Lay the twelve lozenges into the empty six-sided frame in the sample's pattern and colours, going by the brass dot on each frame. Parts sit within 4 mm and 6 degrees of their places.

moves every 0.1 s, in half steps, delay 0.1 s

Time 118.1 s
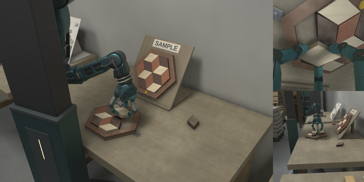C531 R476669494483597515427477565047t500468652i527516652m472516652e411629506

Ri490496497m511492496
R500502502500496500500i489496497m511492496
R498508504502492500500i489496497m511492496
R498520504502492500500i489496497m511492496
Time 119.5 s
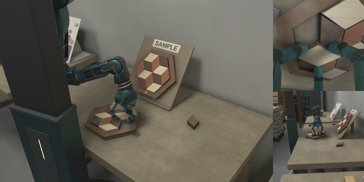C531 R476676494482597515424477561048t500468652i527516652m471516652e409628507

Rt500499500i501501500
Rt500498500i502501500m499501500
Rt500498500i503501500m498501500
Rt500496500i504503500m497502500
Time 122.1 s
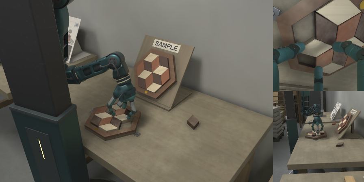C531 R475671495483598513427479565059t500462652i533519652m467519653e409628506

R510500494480526499500
R512500494478528499500
R512500494478528497500
R512502494478528495500
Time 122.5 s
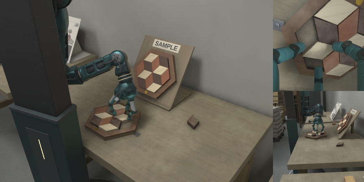C531 R477671493485599501441490580059t500462652i533519652m467519653e411629503

R510502494480526497500
R510502494482522496500
R506502496486518496500
R504504498490514496500
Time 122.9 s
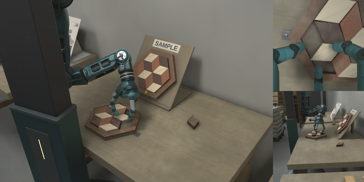C531 R479672491487599489457505590059t500462652i533519652m467519653e416629502

R502510498
R500514500
R500516500
R500516500
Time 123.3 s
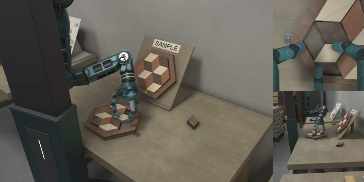C531 R480674491488598485463509592059t500462652i533519652m467519653e417630502

R500510500
hold
R498500498
R498500494
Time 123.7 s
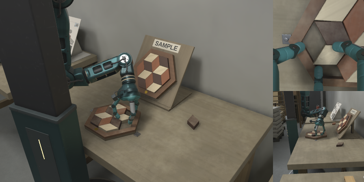C531 R480676491488598485463509592059t500462652i533519652m467519653e416630502

R498500492
R498500494
hold
R500498498
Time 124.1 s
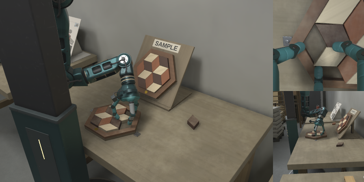C531 R480676490488598485463509592060t500462652i533519652m467519653e416629502

R500492502
R500486504
R502484502
R502484500
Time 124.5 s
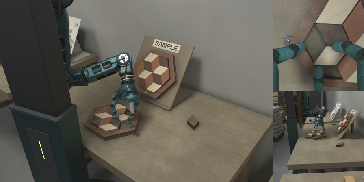C531 R479674490488598485463509592060t500462652i533519652m467519653e416629502

R500490500
hold
hold
R496500518500494500500t500497500i502501500m497502500
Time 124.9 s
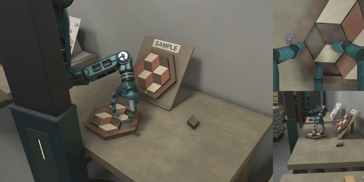C531 R480672490488598485463509592060t500462652i533519652m467519653e416630502

R493498540502486502500t500496500i503502500
R490498562504476502500
R486500576506470502500
R480500589508466504500
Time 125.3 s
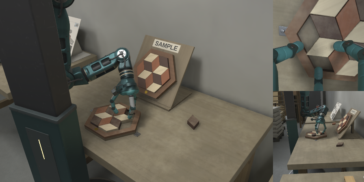C531 R478672498489598485453508588066t500459652i536521652m465520653e416629500

R476500595508464504500
R473500599508462504500
R469500599508462504500
R465500601510462504500
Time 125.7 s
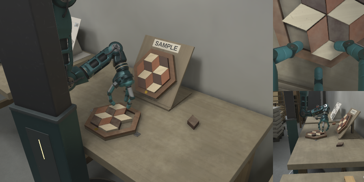C531 R474672517491599487432503573067t500458652i536521652m464521653e418629496

R461500605510462502500
R455500605508464502500
R453500605508464502500
R451500603508466502500
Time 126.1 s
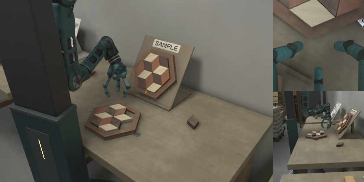C531 R465672539493599489414500551067t500458652i536521652m464521653e423630498

R449500601508468502500
R449500601506470502500
R447500601506474502500
R445500599506478502500
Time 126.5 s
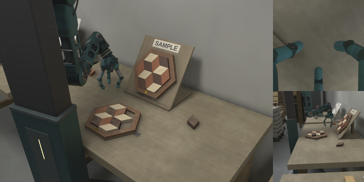C531 R455672561495600492404498529067t500458652i536521652m464521653e427630508

R445500599506480500500
R445498599506482500500
R444498597506482500500
R446500597506482500500
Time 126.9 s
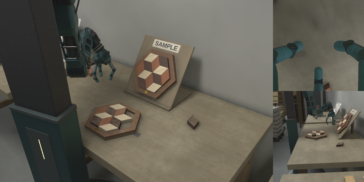C531 R443672583496600494401497514067t500458652i536521652m464521653e427628524

R446500597504482498500
R446504597504484498500
R448510597506486498500
R454512591506488500500
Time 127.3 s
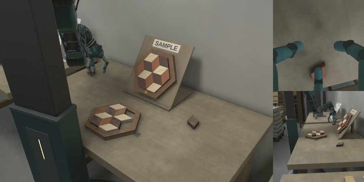C531 R431672604499600497400499501067t500458652i536521652m464521653e422622541

R460512581504488500500
R470512563502492498500
R479510545502494498500
R489504522502496500500
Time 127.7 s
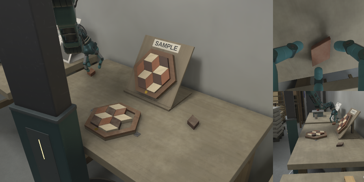C531 R423675621500600499400500492067t500458652i536521652m464521653e417612556

hold
hold
R502500498
hold
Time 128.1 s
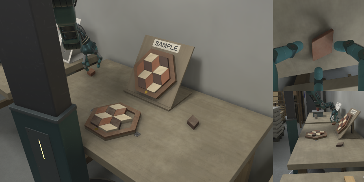C531 R421676624500600499400500491067t500458652i536521652m464521653e416610559

hold
R498514494t500505500i496498500m505497500
R496526486502498500500
R496528486t500505500i496498500m505497500
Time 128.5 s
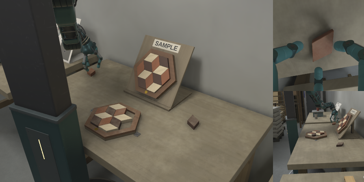C531 R421677624500600500400500491065t500460652i536521652m465520653e416610558

R498522492t500505500i496498500m505497500
R500512498t500505500i496498500m505497500
Rt500505500i496498500m505497500
Rt500501500i499500500m501500500
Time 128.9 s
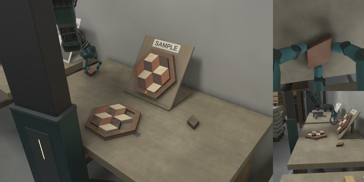C531 R421681622500600500401500490051t500466652i531518652m472516653e416611556

R500500500t500503499i496498499m504498498
Rt500506498i492495498m509495497
Rt500509497i489493496m512493495
R500496500m511494496
R500480500t500509497m509495497
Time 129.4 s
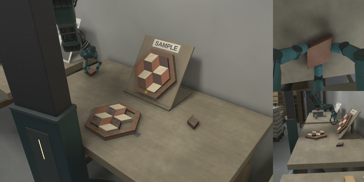C531 R421682622500600500401500490047t500468652i529517652m475515652e416611556

R500462498m508496497
R506454484500502500500
R515456468500506502500i491494497
R527466447500508502500
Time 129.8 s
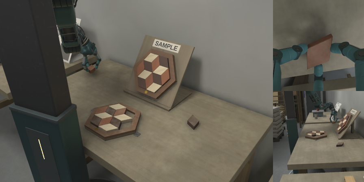C531 R421675621500600501400500490046t500468652i529517652m475514652e416613554

R534474429500510502500
R544486411500514502500
R550496403502518502500i491493497
R553500399502518504500i491493497
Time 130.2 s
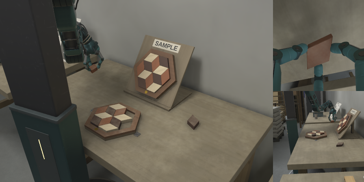C531 R428669606498600501400498498046t500468652i529517652m475514652e421622541

R553500401500518504500i491493497
R553500401500518502500i491493497
R553502401500518502500i491493497m507495498
R555502401500520504500i491493497
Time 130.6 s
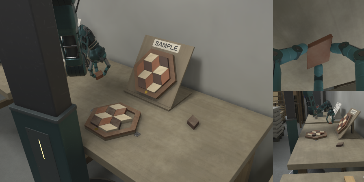C531 R439669585496600503401496512046t500468652i529517652m475514652e426628521

R556500403500522504500i491492497
R555500401500522502500i491492497m507495497
R553500401500522502500i492492497m507495497
R551500401500524502500i492492497m507495497
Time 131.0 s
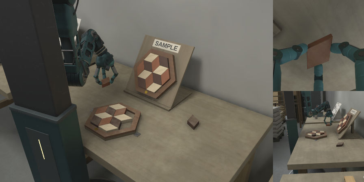C531 R451669563494600505404492527046t500468652i529517652m475514652e426630503

R551500401500526504500i492492497m507495497
R549500399500528504500i492492496m507495497
R547500397498528504500i492492496
R547502397498526502500i492492497m507495498
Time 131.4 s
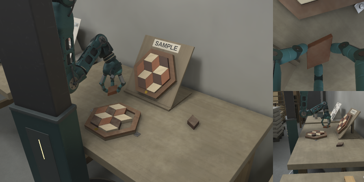C531 R462669541491599508411489545046t500468652i529517652m475514652e418629491

R545502397498524502500i492492497m507495498
R541500395498518502500i492491497
R539500393500514502500i492491497m507495497
R535502391500510502500i492491497m507495497
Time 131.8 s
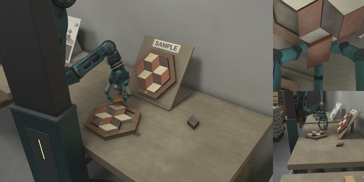C531 R471669519489599509421486560046t500468652i529517651m475514652e407627493

R533504391500506502500i492491497m507495497
R527504397500504502500t500509497i492491497m506495498
R522504407498504502500i492491497m506495498
R516504428498504502500i492491497m506495498
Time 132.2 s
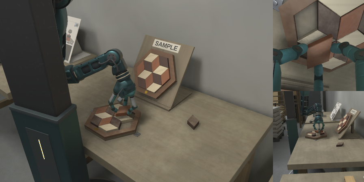C531 R477670496488599512425483564046t500468652i529517651m475514652e407628505

R511504448i492491497m506495497
R505502472i492491497m506495498
R502500490i492491497m506495498
Rt500510497i492491497m506495498
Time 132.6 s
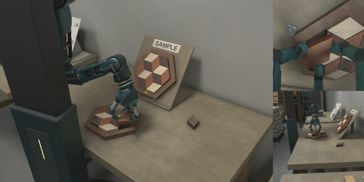C531 R479670484487598512427482566046t500468652i529517651m475514652e413629508

Ri492491497m506495498
Rt500509497i492491497m506495498
R502500502500494500500i492490497m506495498
R504502504502488498500i492490497m506495498
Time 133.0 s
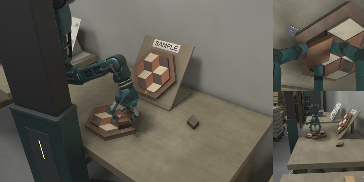C531 R479670484487599511426483566046t500468652i529517651m475515652e413629508

R504504504502490498500i492490497m506495498
R500508502i492490497m506495498
R500516502i492490497m506495498
R500522500i492490497m505495498
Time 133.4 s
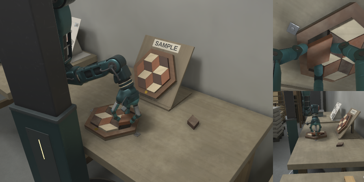C531 R480671485487599511422483561046t500468652i529517652m475515652e413629508

R500522500i492490497m505495498
R498518500i492490497m505495498
Ri492490497m505495498
R500502500i492490497m505495498
